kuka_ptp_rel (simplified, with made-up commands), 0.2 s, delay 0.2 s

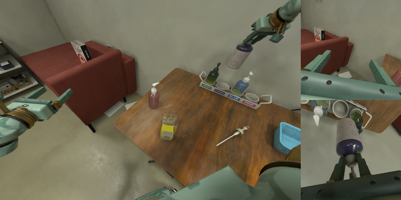R joints 136 75 -117 59 -113 79 -16, 549 -699 345, 53 -23 -81, 40 92 0, 29. L joints 71 67 -80 122 -8 -35 -79, 588 215 260, 90 -41 -13, -42 -91 -2, 100. Torso joints 272. Base. Head -20 48. Camera 168 -27 555, 63 -23 -74, -34 -94 0

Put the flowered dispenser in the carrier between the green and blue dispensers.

R: PTP_REL {A1 -6.41, A2 -0.11, A3 -0.94, A4 2.70, A5 -3.72, A6 -4.85, A7 15.67}
R: GRIP(23.6)
